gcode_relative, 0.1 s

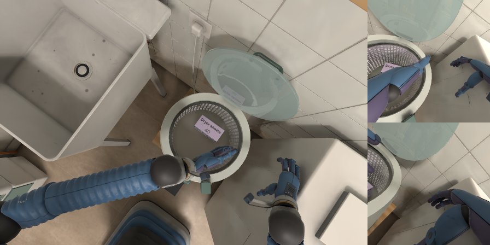R 794 -122 731, 0 0 -100, 100 0 0, 116, tips 15 -27 139, 23 111 142, 6 111 142, -11 111 137. L 697 12 783, -9 -91 -41, -80 -19 57, 34, tips 73 -112 87, 26 -156 117, 4 -168 121, -17 -157 118. Camera 725 199 1523, 6 5 -100, 59 -81 0

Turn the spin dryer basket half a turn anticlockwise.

T2 G91 G1 X0.0 Y0.0 Z0.0 A0.0 B0.0 C0.0 S33.5
T2 M100 (thumb) -1.9 -1.2 -0.6
